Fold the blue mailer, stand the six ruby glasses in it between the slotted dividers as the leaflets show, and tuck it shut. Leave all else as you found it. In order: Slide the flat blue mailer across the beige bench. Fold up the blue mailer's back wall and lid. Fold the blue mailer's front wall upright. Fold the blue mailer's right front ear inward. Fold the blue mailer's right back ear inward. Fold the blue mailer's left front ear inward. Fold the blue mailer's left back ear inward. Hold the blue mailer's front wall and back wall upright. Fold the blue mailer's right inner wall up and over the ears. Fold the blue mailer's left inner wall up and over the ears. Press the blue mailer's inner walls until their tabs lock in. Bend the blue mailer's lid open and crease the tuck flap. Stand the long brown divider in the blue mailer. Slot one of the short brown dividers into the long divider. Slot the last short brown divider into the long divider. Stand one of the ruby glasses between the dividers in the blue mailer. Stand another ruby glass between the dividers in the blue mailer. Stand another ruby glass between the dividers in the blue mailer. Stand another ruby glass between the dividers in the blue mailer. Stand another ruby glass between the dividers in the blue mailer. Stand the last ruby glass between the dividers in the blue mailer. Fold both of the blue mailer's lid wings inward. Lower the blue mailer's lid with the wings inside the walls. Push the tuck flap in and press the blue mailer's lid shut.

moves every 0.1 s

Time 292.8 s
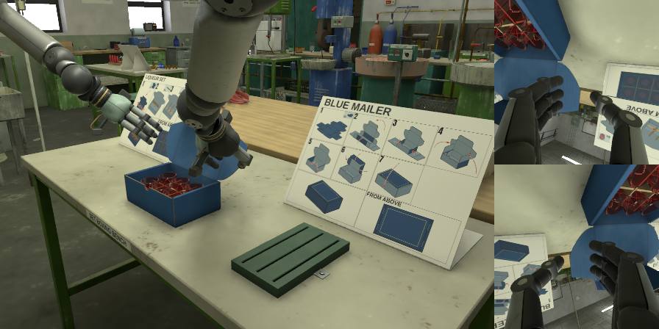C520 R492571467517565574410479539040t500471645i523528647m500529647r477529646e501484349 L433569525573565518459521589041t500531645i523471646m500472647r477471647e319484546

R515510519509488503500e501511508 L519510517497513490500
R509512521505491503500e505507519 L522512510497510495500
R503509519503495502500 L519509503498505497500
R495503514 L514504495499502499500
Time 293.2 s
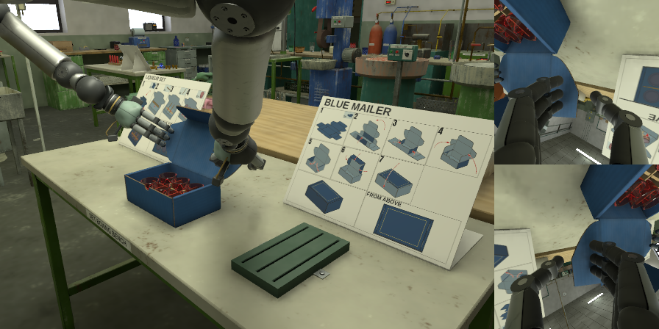C520 R497575476504558581407473525041t500470645i523528646m500529647r477529646e502488355 L442573530581558505474527593042t500531645i523471646m500471647r477471647e323487546

R490500510500499500500 L511501490
R490500508 L509499490
R492500507 L507499493
L504500496
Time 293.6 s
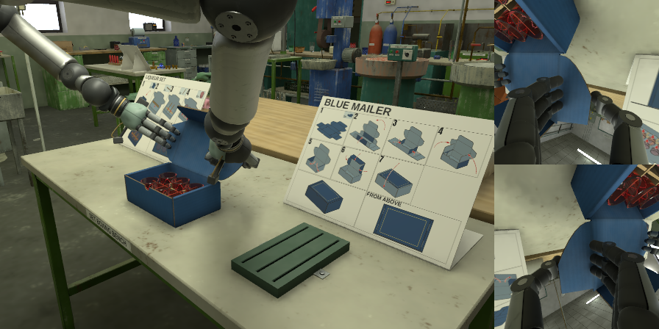C520 R493576480504558581407473524041t500470645i523528646m500529647r477528646e502489359 L446573527581558505475527593042t500531645i523471646m500471647r477471647e327489546

R498499502t500499500
hold
hold
hold
hold
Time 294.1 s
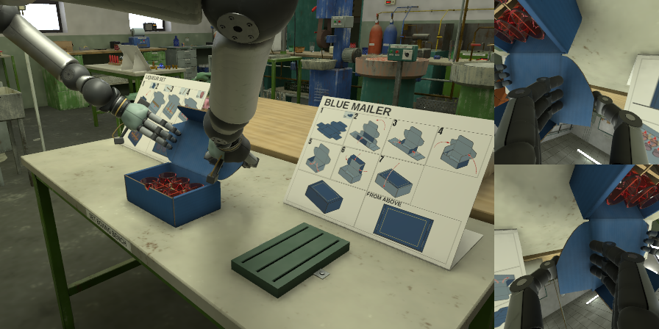C520 R493576480503558581407473524042t500469645i523528646m500529647r477529646e502489359 L447574526581559505475527593042t500531645i523471646m500471647r477471647e328489546

hold
hold
Rt500501501
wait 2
R497498500499503499500 L500498498501497501500r500501500
R495497501498506497500t500501500 L500498496502494502500
R494497501497508496500 L500497494503491503500
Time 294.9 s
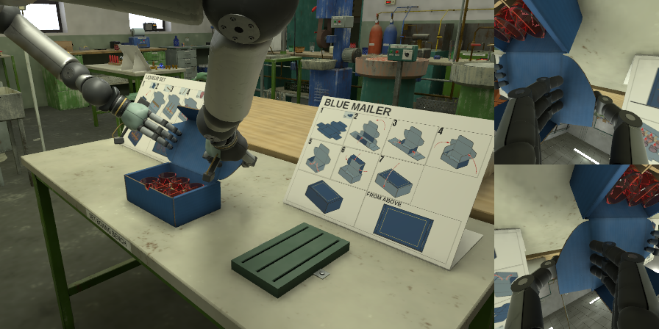C520 R492575480510560579408476530042t500469646i523528646m500529647r477529646e503489360 L447573526579560511469525592042t500531645i523471646m500471647r477471647e329489546

R494497501496510496500t500502499 L500497494504490504500t500499499
R492496502495511496500 L501496493504489504500t500499499
R491496502495511495500 L501496492504488504500
R491495503496511495500t500504499 L502496491505488505500r500498500e529500500
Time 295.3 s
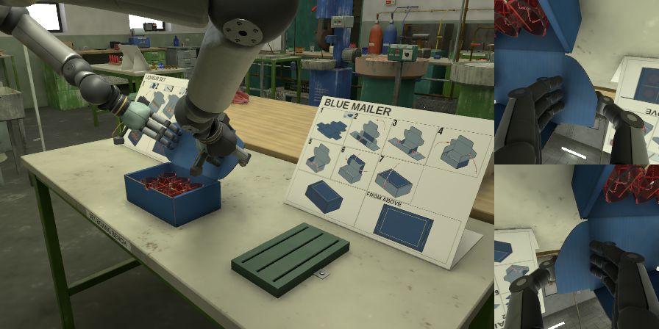C520 R490574481526564572413484546044t500467645i523528646m500529647r477529646e503490365 L447572524572564528452517586044t500533645i523471646m500471647r477474646e335490546

R490495504496511495500 L504496490505489505500t500497499
R489495505496511495500t500506499 L505495489504490505500t500498500r500499501
R488495506496510496500e499505533 L506495488504490504500t500494499i500502500m500502500r500503500
R489497507497508497500t500506499e499504531 L507496488503492503500t500489498i500504499m500504499r500505499
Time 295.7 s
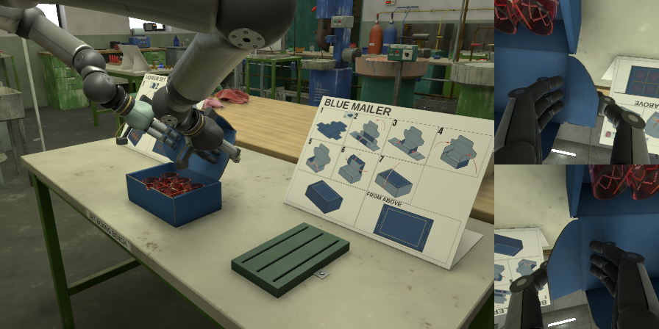C520 R487573482541566563420492559042t500469645i523528646m500529647r477529646e504492375 L448571521562566542439508579044t500534645i523471646m500472647r477474646e347493545

R489496508498506497500t500505499 L508497489502494502500t500485497i500506499m500506499r500507499
R489497506498504498500t500504500 L507497489502496502500t500488498i500504499r500504499e522523489
R488497505498503499500 L506497487501497501500t500501501i500497501m500497501r500495501e521520488
R488497505499502499500t500503500 L506498487501497501500
